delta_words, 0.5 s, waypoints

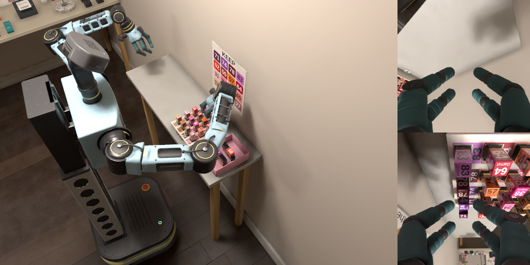R 8 1115 1030, -27 87 42, -85 -1 -53, 25, tips 18 -21 131, 19 21 131, -19 21 131, -19 -21 131. L -296 1041 1364, 47 88 -3, 7 0 100, 26, tips 19 21 131, 19 -21 131, -19 -21 131, -19 21 131. Base. Camera 1228, -3 78 62, 100 4 0

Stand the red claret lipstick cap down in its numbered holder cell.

R right 2 up 13 near 4 tipaway 1 open 6t500494500i500506500m500506500r500494500 L right 0 open 1i500500500m500500500r500500500 B500500500
